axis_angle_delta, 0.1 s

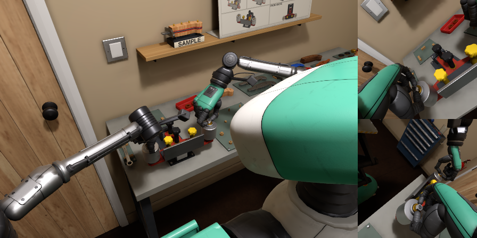R 476 -87 124, 1 4 -100, -28 96 4, 7, tips 18 32 104, 18 64 105, 6 44 72, -10 40 64, -21 39 58. L 476 133 125, 7 -2 -100, -99 10 -7, 4, tips 17 -34 103, 18 -63 104, 6 -44 70, -10 -40 61, -21 -40 57. Base. Camera -24 263 627, 71 -34 -62, -46 -88 -5

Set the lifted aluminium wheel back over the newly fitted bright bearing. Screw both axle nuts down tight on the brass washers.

right position: 0.1 0.1 -2.1; rotation: -0.58 0.78 0.22 1.0; gripper: 0.0; thumb: 0.1 1.0 -0.2; index: 0.1 -1.0 -0.2; middle: 0.0 0.0 -0.4; ring: 0.0 0.0 -0.4; little: 0.1 0.1 -0.3
left position: 0.1 0.1 -2.0; rotation: 0.30 0.95 -0.02 1.4; gripper: 0.0; thumb: 0.2 -0.6 0.1; index: 0.1 0.7 0.0; middle: 0.0 0.0 -0.2; ring: 0.0 -0.1 0.0; little: 0.0 0.0 -0.2
base: 0.0 0.0 0.0
